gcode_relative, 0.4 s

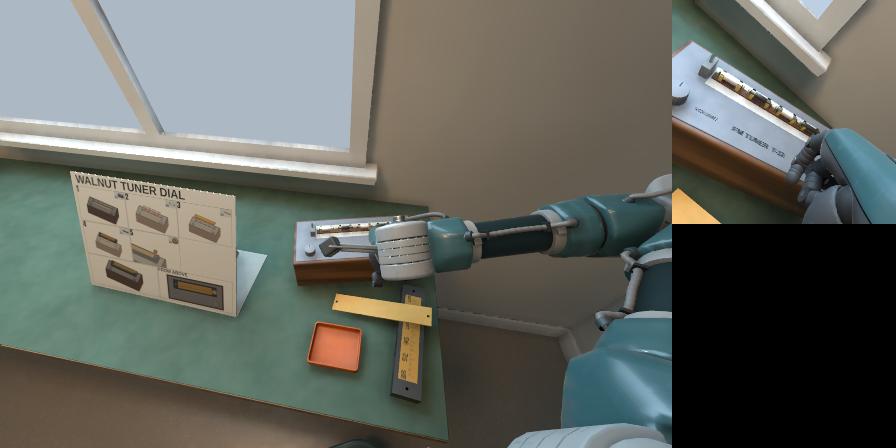R 419 -187 956, 1 0 -100, 94 -33 1, 25, tips 16 17 108, 17 70 108, 6 43 74, -10 40 66, -22 40 59. Base. Camera 130 -25 1431, 66 -17 -73, -26 -97 0

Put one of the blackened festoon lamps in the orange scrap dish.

G91 G1 X34.0 Y-29.4 Z35.2 A0.1 B0.4 C6.5 S15.3
M100 (thumb) 0.5 3.1 -1.0
M100 (index) 1.1 -3.0 -1.9
M100 (middle) 0.1 0.2 -1.1
M100 (ring) 0.0 0.0 -1.1
